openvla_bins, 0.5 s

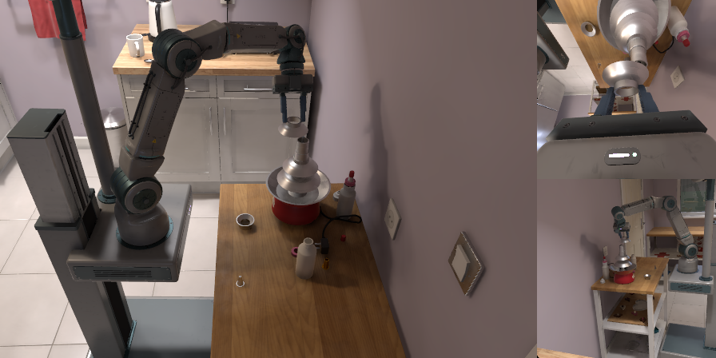R 73 -176 1209, 5 100 6, 99 -6 14, 42. Base. Camera 975, 4 -78 -63

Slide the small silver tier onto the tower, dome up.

147 154 144 128 128 128 74 128 128 128
